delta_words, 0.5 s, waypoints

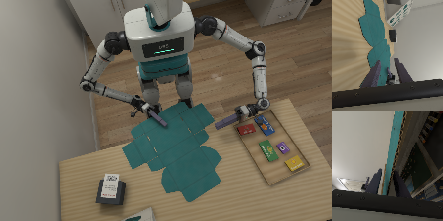R -94 1174 457, 73 0 -69, 0 100 0, 36. L 199 1080 410, -91 21 -37, -18 -98 -10, 44. Base. Camera 1174, -7 90 43, 100 7 0

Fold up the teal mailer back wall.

R right 26 away 4 tipaway 0 L right 0 B499500500
